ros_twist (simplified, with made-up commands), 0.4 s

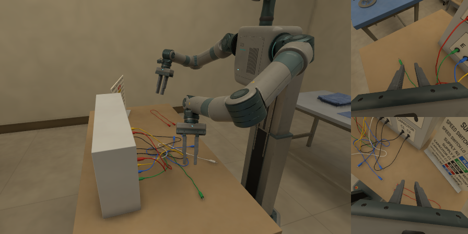R 492 -419 245, 30 17 -94, 49 -87 0, 34. L 530 234 125, 22 53 -82, 92 -39 0, 34. Base. Camera 826 902 646, -30 -87 -40, -95 32 1

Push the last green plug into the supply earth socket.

right_twist: {linear: {x: 0.000, y: 0.000, z: 0.000}, angular: {x: 0.00, y: 0.00, z: 0.00}}
right_gripper: {position: 0.034}
left_twist: {linear: {x: -0.043, y: 0.125, z: -0.086}, angular: {x: 0.00, y: 0.00, z: 0.53}}
left_gripper: {position: 0.034}
cmd_vel: {linear: {x: 0.000, y: 0.000}, angular: {z: 0.000}}
